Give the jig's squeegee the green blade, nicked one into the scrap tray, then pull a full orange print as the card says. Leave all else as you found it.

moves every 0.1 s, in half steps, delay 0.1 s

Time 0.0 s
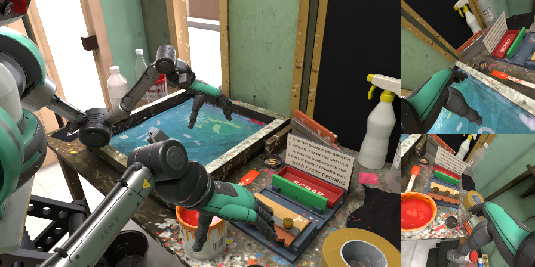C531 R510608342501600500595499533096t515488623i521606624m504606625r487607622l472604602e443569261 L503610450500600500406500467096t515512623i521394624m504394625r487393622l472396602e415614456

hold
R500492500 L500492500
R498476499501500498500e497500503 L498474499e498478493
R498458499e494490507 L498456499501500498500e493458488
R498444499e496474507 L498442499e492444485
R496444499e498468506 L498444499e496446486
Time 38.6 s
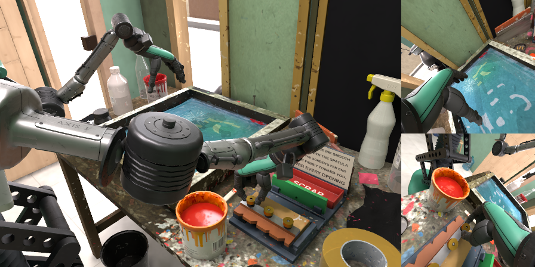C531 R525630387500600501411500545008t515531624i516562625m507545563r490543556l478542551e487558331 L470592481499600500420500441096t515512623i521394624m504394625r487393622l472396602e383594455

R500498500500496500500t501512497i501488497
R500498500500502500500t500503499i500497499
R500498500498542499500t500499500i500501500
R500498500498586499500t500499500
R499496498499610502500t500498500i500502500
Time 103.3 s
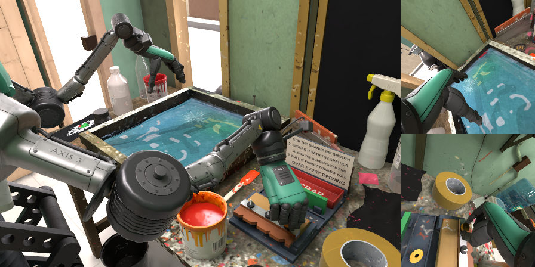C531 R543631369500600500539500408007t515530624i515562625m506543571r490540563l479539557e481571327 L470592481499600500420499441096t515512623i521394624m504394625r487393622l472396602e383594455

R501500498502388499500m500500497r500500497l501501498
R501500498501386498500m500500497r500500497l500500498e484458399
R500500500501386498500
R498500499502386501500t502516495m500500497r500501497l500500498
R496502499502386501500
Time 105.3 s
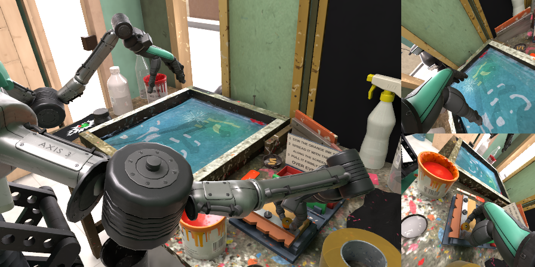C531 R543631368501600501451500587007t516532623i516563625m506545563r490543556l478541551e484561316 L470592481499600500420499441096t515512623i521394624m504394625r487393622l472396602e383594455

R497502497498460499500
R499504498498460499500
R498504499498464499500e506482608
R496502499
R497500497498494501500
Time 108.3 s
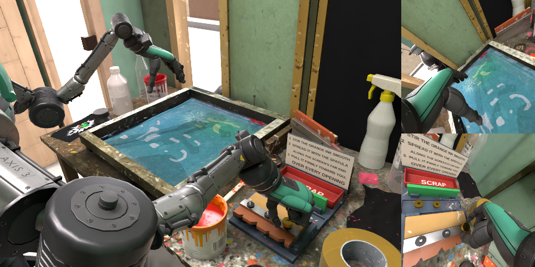C531 R543630369500600501600501496017t515524624i515570625m506543572r490542561l478540556e477557297 L470592481499600500420500441096t515512623i521394624m504394625r487393622l472396602e383594455

R500500500498616501500
R500500500497616503500r500500502l500500501
R500500500497616503500e518530610
R498502501497604503500l500499501
R496500501498564501500
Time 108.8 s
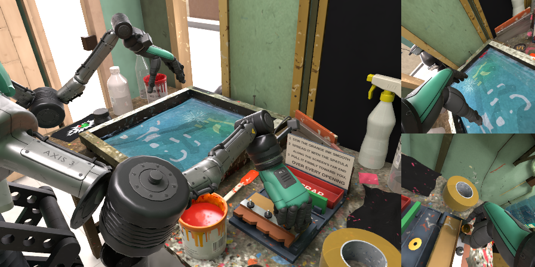C531 R544631369500600501548501412018t515524624i515570625m506543574r490540566l478540558e482568320 L470592481499600500420500441096t515512623i521394624m504394625r487393622l472396602e383594455

R496500501498524501500
Rl501500501
hold
Rt500503500i500497500
Rt500505500i500495500
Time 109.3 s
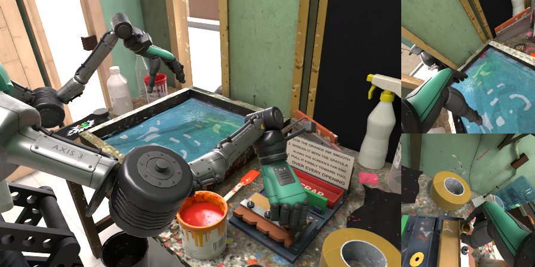C531 R543631369500600500530500405018t515524624i515570625m506543574r490540566l479539560e482569328 L470592481500600500420500441096t515512623i521394624m504394625r487393622l472396602e383594455

Ri500495500
Rt500504500i500495500
Rt500501500i500499500
Rt501505499i501495499m500500499r500501499l500500499
Rt501510497i501491497m500500497r500500497l500500497
Rt501507498i501494498
R501498498500490500500t501508498i501493498m500500497r500500497l501500497
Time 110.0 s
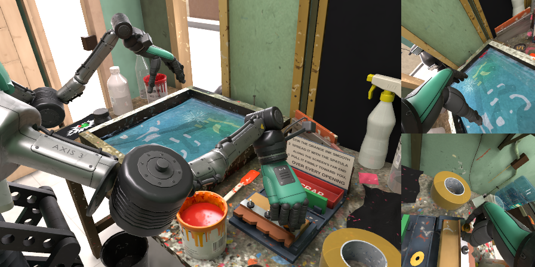C531 R543631369500600500531500405009t515529624i515563625m506543572r490540565l479540558e482569328 L470592481499600500420499441096t515512623i521394624m504394625r487393622l472396602e383594455

R501498498502452501500m500500497r500500497
R501498498502410499500m500500497r500500497l501501498
R499498498501390498500t500509498i501492498m500500497r500500497l500500498e489468397
R498498499501386498500t499511497i501491497m500500497l500500498
R498500499502386501500t498513496i501490497m500500497r500501497l500500498
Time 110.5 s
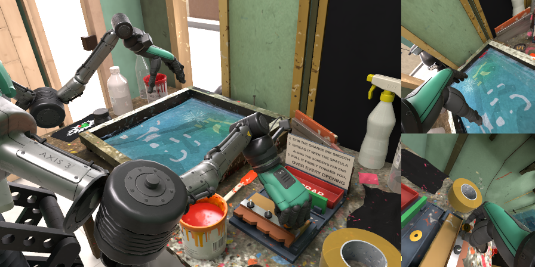C531 R543631369500600500575500433008t517529624i516562625m507543568r490540560l479540555e481566314 L470592481499600500420499441096t515512623i521394624m504394625r487393622l472396602e383594455

R499500498502386501500t498514496i502488496m500500497l500501498
R497498497502386499500t498515496i502486496m500501498l500501498
R497498497502388499500t498516495i502485495m500501498r500501499e483448445
R497500497502404501500l500501499
R499500496504420501500t498514495i503483494m500501499r499501499
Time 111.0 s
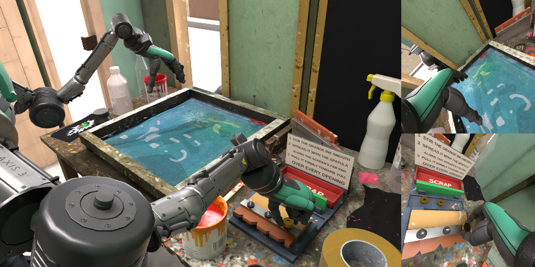C531 R543631369500600499596501529007t516532624i515563625m507544564r490541557l478541552e476554294 L470592481500600500420499441096t515512623i521394624m504394625r487393622l472396602e383594455

R499500496504430501500
R499500496502432499500
R499500496502434499500t499513496i503484495r500502499
R499500496502434501500
R501500498502430501500
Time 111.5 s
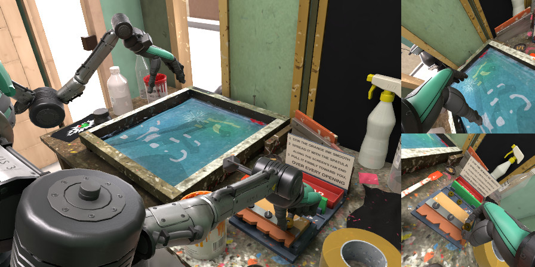C531 R543631369500600499559500581007t515532624i516563625m507545563r490542556l478542551e476551292 L470592481499600500420499441096t515512623i521394624m504394625r487393622l472396602e383594455

R501500498502420501500
R501500498502412499500i502483494
R501500498502402499500
R500500500502394501500e540522612
R500500500502410501500
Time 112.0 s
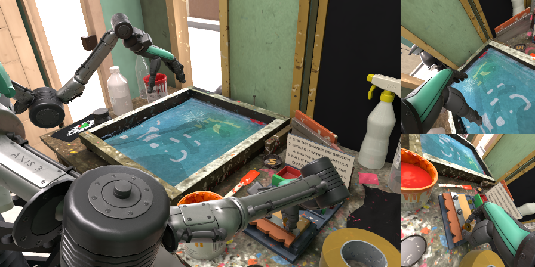C531 R543631368501600500489500599007t515532624i515563625m507545563r490543556l478542551e480559304 L470592481500600500420500441096t515512623i521394624m504394625r487393622l472396602e383594455

R499498502500438500500
R499500502500456500500
R499500502500460500500
R499500502498460499500
R499500504498464499500
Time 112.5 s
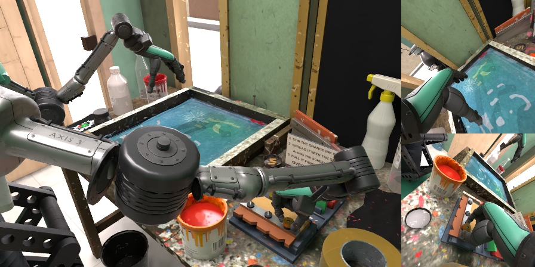C531 R543631368500600501436499577008t515531624i515562625m507545563r490543556l478542551e486560327 L470592480500600500420500441096t515512623i521394624m504394625r487393622l472396602e383594455

R497498503498478499500e502486586
hold
R498500499498498501500
R498500499e501502502
R500500500500500500500t500513496i502488496e502500501
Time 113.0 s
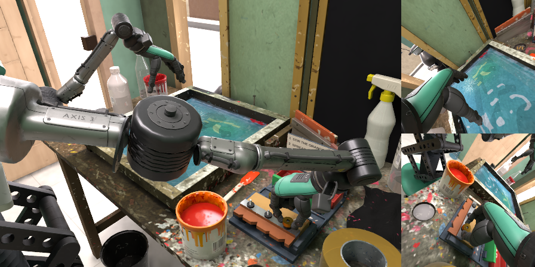C531 R542631368500600500424500565008t515531624i515562625m507545563r490543556l478542551e487558342 L470592481499600500420500441096t515512623i521394624m504394625r487393622l472396602e383594455

Rt501515496i503486496
Rt500509497i502491497
Rt500505499i501495499
R498498499500496500500t500501500i499499500
R498498499500500500500t500499500i499500500e503502490
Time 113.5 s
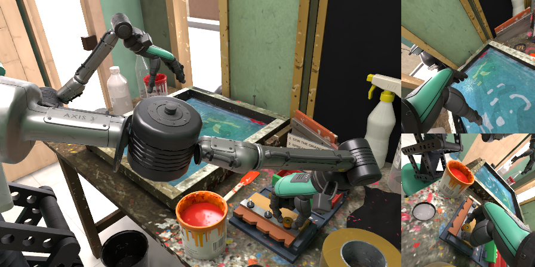C531 R542631368500600500424500565009t515530624i516562625m507545563r490543556l478542551e487558343 L470592481499600500420500441096t515512623i521394624m504394625r487393622l472396602e383594455

R500502500499518502500i500501500e498512437
R502502501499540502500t500499500i500502500
R501500498500550500500t500499500i500503500
R501496498500554500500t500497500i500504500
R501496498500572500500
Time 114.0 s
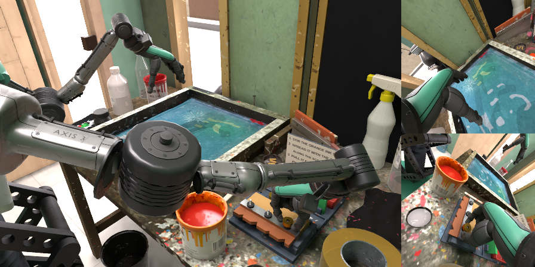C531 R542631368500600500440500580012t514528624i515565625m507545563r490543556l478542551e486561326 L470592481499600500420499441096t515512623i521394624m504394625r487393622l472396602e383594455

R500498500500594500500
R498496499500604500500i500501500m500499504r500498504l501498502
R498496499500602500500t501499500i500501500m500498507l501498503
R498498499500596500500m500498507r500498507l501498506
R500500500502582501500i499501500m499500506e485464458
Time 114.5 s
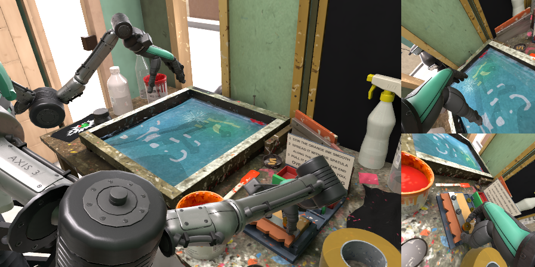C531 R543631368500600498514502599016t515525624i516569625m507544566r490541559l479540553e478558299 L470592481500600500420500441096t515512623i521394624m504394625r487393622l472396602e383594455

R499500502502570501500t500499500r500499504
R499498502500566500500m500500502r500500502l500500502
R499498502500566500500m500500502r500500502
R502498501500568500500l500500502
R502500501500568500500
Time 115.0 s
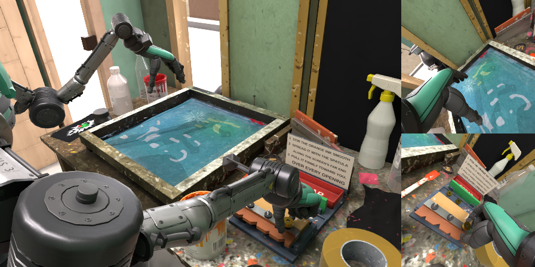C531 R542631368500600500571500570017t515524624i515570625m506543572r490540565l479539558e475551292 L470592481499600500420499441096t515512623i521394624m504394625r487393622l472396602e383594455

R504498501498574499500m500500501r500500501
R504498501498592499500e516522532
R504500501498608499500
R503498503498614499500
R502500501498616501500
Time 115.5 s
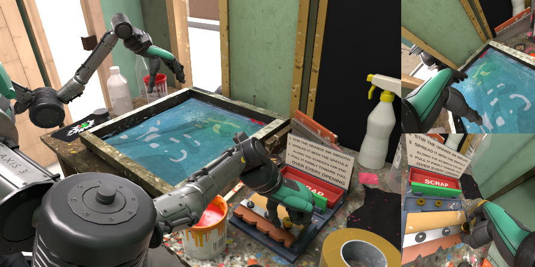C531 R543631369500600500600500502017t515524624i515570625m506543574r490540566l479539560e477556297 L470592481499600500420500441096t515512623i521394624m504394625r487393622l472396602e383594455

R500500500498616501500e524542595
R498500499497616503500
R500498500497616503500
R498502501497598503500
R495500503498556501500
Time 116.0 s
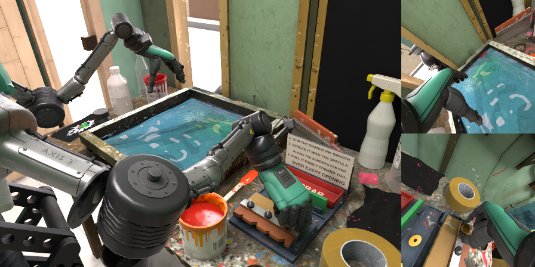C531 R544630369500600501553501415018t515524624i515570625m506543574r490540566l479539560e482567321 L470592481499600500420500441096t515512623i521394624m504394625r487393622l472396602e383594455

R496500501
hold
hold
R500500500t500504500i500495500
hold
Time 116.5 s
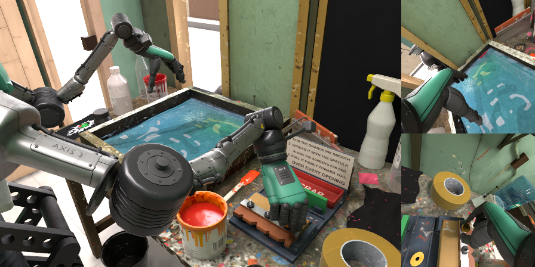C531 R543630369500600500530500405018t515524624i515570625m506543574r490540566l479539560e483568328 L470592481499600500420500441096t515512623i521394624m504394625r487393622l472396602e383594455

Rt500504500i500494500
Rt500504500i501495500
Ri500497500
Rt500501499i500497499
Rt500507498i501492497m500500499r500500499l500500499
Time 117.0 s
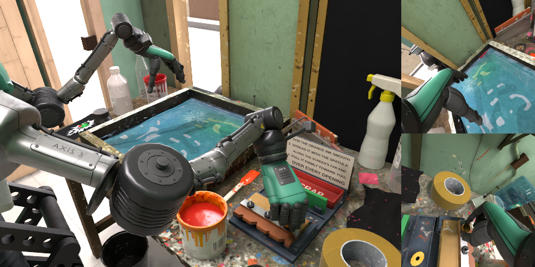C531 R543631369500600500530500405009t515529624i515562625m506543574r490540566l479539560e483568328 L470592481499600500420500441096t515512623i521394624m504394625r487393622l472396602e383594455

Rt501513496i502487495m500500497r500500497l501500497
R500498500500484500500t501516496i502485495
R500498500500442500500m500500497r500500497l501501497e500484444
R501498498502404501500m500500497r500500497l501500498
R499498498502388499500m500500497l500500498
R499498498502386499500t501515495m500500497r500500497l500500498
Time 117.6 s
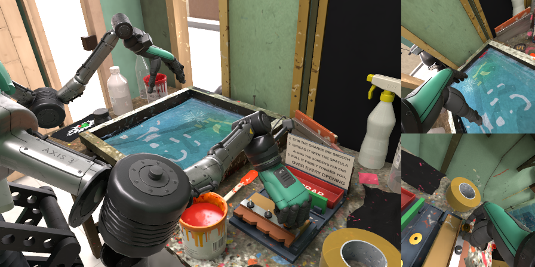C531 R543631369500600500570500429007t516530624i515561625m506543569r490540561l479540555e482566318 L470592481499600500420499441096t515512623i521394624m504394625r487393622l472396602e383594455

R496498499502386499500
R498500499502386499500m500500497r500501497l500501498e476450418
R498500499502386499500
R496498499502392501500i503484495m500500497r500501498l500501498
R497500497502410501500
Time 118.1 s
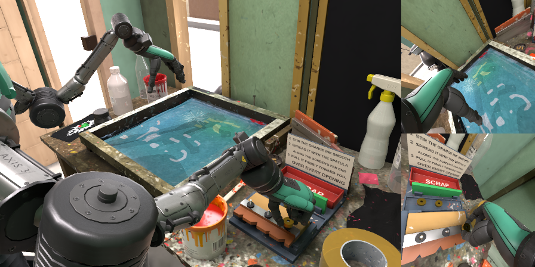C531 R543631369500600500597501523007t516531624i515562625m507543565r490541558l479541553e477555296 L470592481500600500420499441096t515512623i521394624m504394625r487393622l472396602e383594455

R497500497502424499500e494476484
R497500497502432501500t500513496i503483494m500501499r499501499l500501499
R497500497502434501500
R499502498502436501500
R499500498502436501500
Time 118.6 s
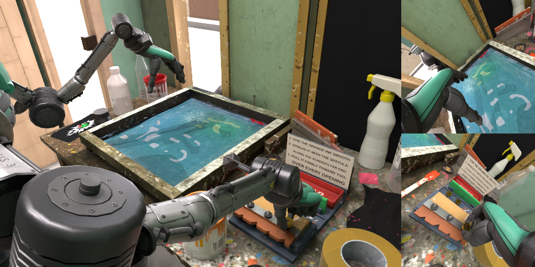C531 R543631369500600499563500578007t515532623i517563626m507544563r490542556l478542551e476550292 L470592481499600500420499441096t515512623i521394624m504394625r487393622l472396602e383594455

R499502498502432501500
R499502498502422501500
R499500498502412501500
R499500498502400501500
R498502499502394501500
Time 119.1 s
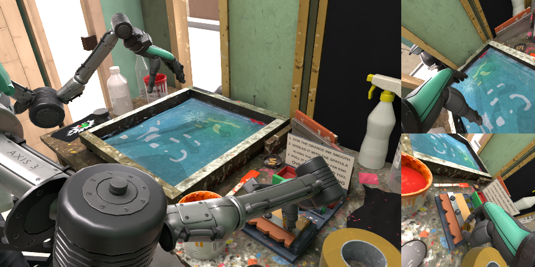C531 R543631368500600500499500600007t515532623i517562625m507544563r490542556l478542551e479556300 L470592481499600500420500441096t515512623i521394624m504394625r487393622l472396602e383594455

R498502499502414501500
R498500499500446500500t502513496i501483494r500501499
R498500499498464499500
R498500499498470499500
R498500499500470500500
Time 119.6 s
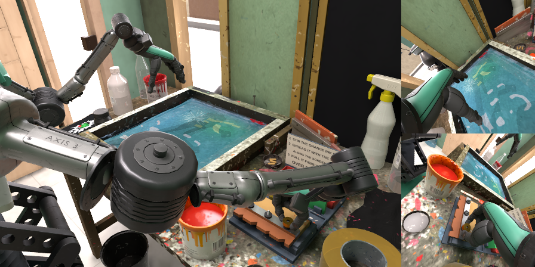C531 R542631368500600500443500582007t515531623i515562625m507544563r490543556l478542551e485560322 L470592481499600500420500441096t515512623i521394624m504394625r487393622l472396602e383594455

R500500500500470500500
R502502501501472498500
R500502500499474498500e501484594
R498500499498484499500e499488575
hold
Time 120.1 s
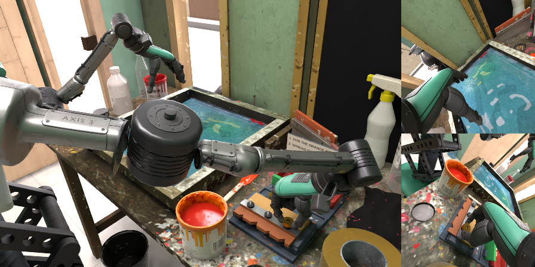C531 R542631368500600500424500565007t515531624i515561625m507544563r490543556l478542551e487558340 L470592481500600500420500441096t515512623i521394624m504394625r487393622l472396602e383594455

hold
R498500499500500500500
Rt502510497i502489496
R498498499500498500500t500503499i500497499
R500500500500500500500t500499500i500501500e500502479
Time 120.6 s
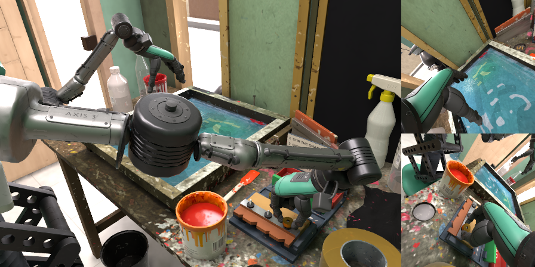C531 R542631368500600500424500565008t515530624i515561625m507544563r490543556l478542551e487558345 L470592481500600500420500441096t515512623i521394624m504394625r487393622l472396602e383594455

R504502501500520500500t500499500i500502500e503510428
R505502504500542500500t500499500i500502500
R505498504500554500500t500498500i500502500
R505496504500560500500t500496500i500505500m500500502r500499502l500499501
R503496503500580500500i500506500m500500504r500498504l500498504
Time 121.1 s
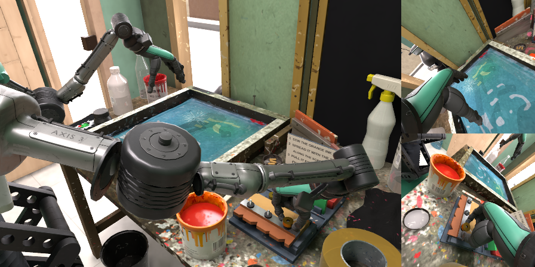C531 R543631369500600499445501584012t515527624i515565625m507544563r490543556l478542551e486560327 L470592480499600500420500441096t515512623i521394624m504394625r487393622l472396602e383594455

R500494500500598500500i500504500m500500506l501497504
R499494498502604501500m500500506r500499506l501499505e463470385
R499494498502600501500m500500506
R499498498500592500500m500500502r500500504l500500503
R498498499500578500500m499500502
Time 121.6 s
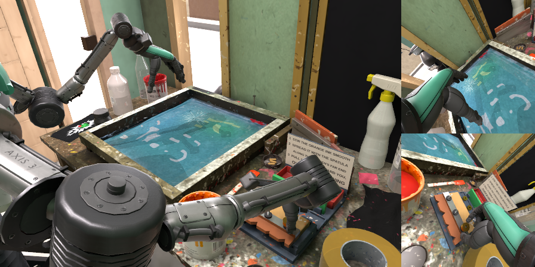C531 R543631368499600499526502597017t515524624i515570625m507544572r490541563l478540557e479555299 L470592480500600500420500441096t515512623i521394624m504394625r487393622l472396602e383594455

R499496502501568498500m499500502r500500502l500500502
R500498500500564500500m500500502
R500500500500566500500t500499501l501500501
R501500498500570500500m500500501r500500501
R502500501500572500500
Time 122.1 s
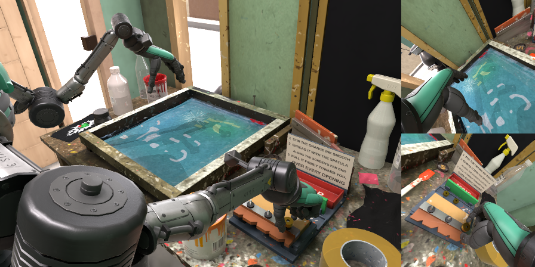C531 R543631369499600499577501564018t515524624i516570625m506544574r490541565l479539559e476550293 L470592481499600500420499441096t515512623i521394624m504394625r487393622l472396602e383594455

R502502501500582500500
R502502501498598499500
R501500498498612499500
R500498500498616499500
R500498500496616501500
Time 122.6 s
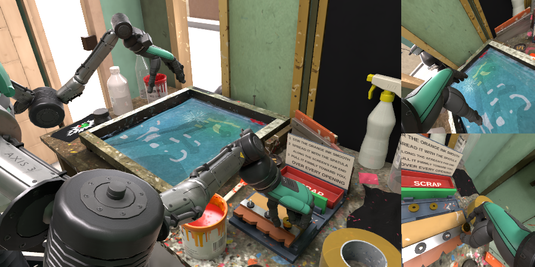C531 R543631369500600501599501486018t515523625i516570625m506544574r490541566l479539559e478556299 L470592481499600500420500441096t515512623i521394624m504394625r487393622l472396602e383594455

R499498502496616501500e525540597
R498500501498616501500
R498502499497616503500
R496502499497588503500
R496500501497542503500
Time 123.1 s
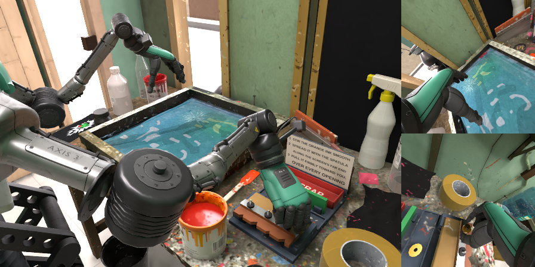C531 R544631369500600501539500408018t515523625i516570625m506544574r490541566l479539559e483567322 L470592481499600500420500441096t515512623i521394624m504394625r487393622l472396602e383594455

hold
hold
Rt500502500i499501500
Rt500506500i499496500
hold
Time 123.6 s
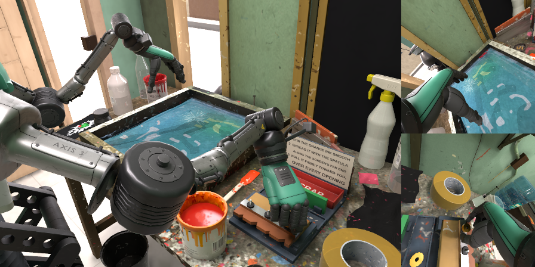C531 R543631368500600500530500405018t515524625i515570625m506544574r490541566l479539559e483568328 L470592481499600500420500441096t515512623i521394624m504394625r487393622l472396602e383594455

Rt500506500
Rt500501500i500495500
Rt500501499i500499500
Rt500506498i501496499m500500499r500500499
Rt501512497i502491497m500500497r500500497l500500497
Rt501510498i501493498
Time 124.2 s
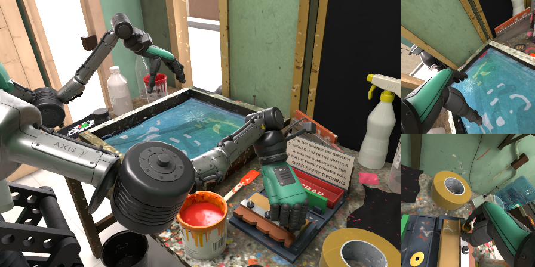C531 R543631369500600500530500405010t515529624i515564625m506544574r490541566l479539559e483568328 L470592481499600500420499441096t515512623i521394624m504394625r487393622l472396602e383594455

R500498500502472499500t500507499i500495499m500500497r500500497l501500497
R500494500502428499500t500507498m500500497r500500497l501501498e498480430
R501494498501398498500i501494498m500500497l501501498
R499496498501388498500t500509498i501492498m500500497r500500497l500500498
R499496498502386501500t500512497i501491498m500500497l500500498
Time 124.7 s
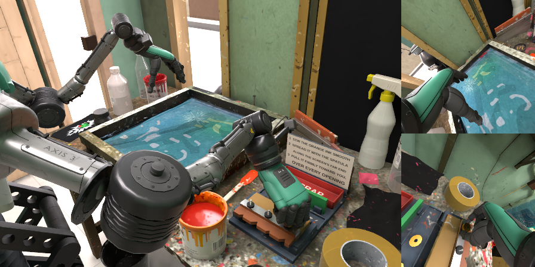C531 R543631369500600500567500426009t515530624i515563625m506544569r490541561l479540555e482564317 L470592481499600500420499441096t515512623i521394624m504394625r487393622l472396602e383594455

R498496499502386501500t501514496i502490497m500500497r500501497l500500498
R498498499502386499500t500514495i502488496m500500497l500501498e476448420
R498498499502384499500t500516495i502486495m500500497r500501498l500501498
R498496499504396499500r500501498
R499498498504416499500i503484495m500501498l500501499
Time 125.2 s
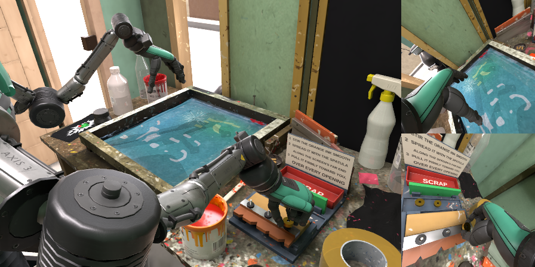C531 R543631369499600499598501519007t516532624i515564625m506544564r490541558l478541552e477554296 L470592481499600500420499441096t515512623i521394624m504394625r487393622l472396602e383594455

R499498498502428501500r499501499
R498498499502432501500
R498498499502434501500
R499498498502436499500
R501498498502436499500
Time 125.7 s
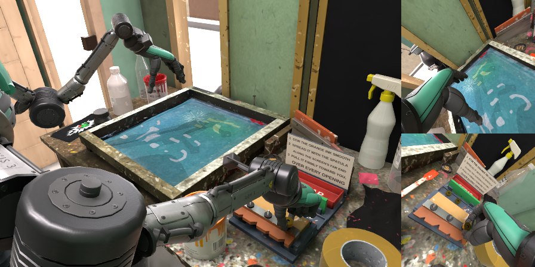C531 R543631368500600499564501577007t514533624i516564625m506545562r490542556l478542551e476551292 L470592481499600500420499441096t515512623i521394624m504394625r487393622l472396602e383594455

R500498500502430501500t503514496
R500498500502418501500
R500498500504408501500
R499498502504398501500
R499498502502398499500e538520611
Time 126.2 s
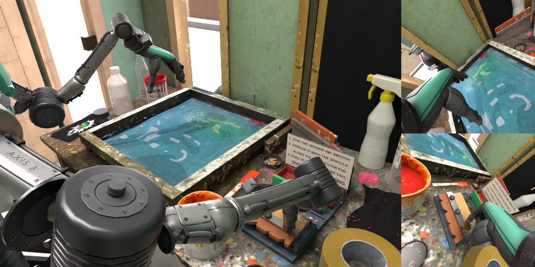C531 R543631368500600499502501600007t515533624i516564625m506545562r490542556l478542551e479557301 L470592481499600500420500441096t515512623i521394624m504394625r487393622l472396602e383594455

R498498501501422498500t502512496i501486495r500501499
R498498501500452500500t503514495i502485495
R498498499500466500500
R498498499498470499500t502511497i502490497
R498498499498470499500t501512496i501488496
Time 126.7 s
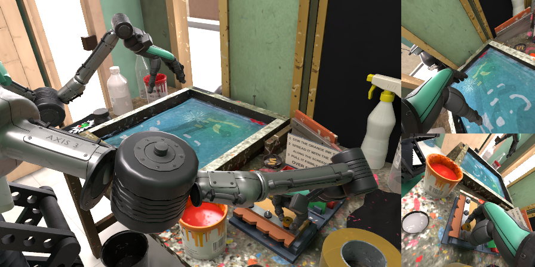C531 R543631368500600501444499583007t515532624i516563625m506545562r490543556l478542551e486560323 L470592481499600500420500441096t515512623i521394624m504394625r487393622l472396602e383594455

R500500500500470500500t501507498i500493498
R499500502501470498500i501494499
R498498501499478498500i501493498e501488590
R498498499498490499500t501510498i502491498
Rt501511497i502489497
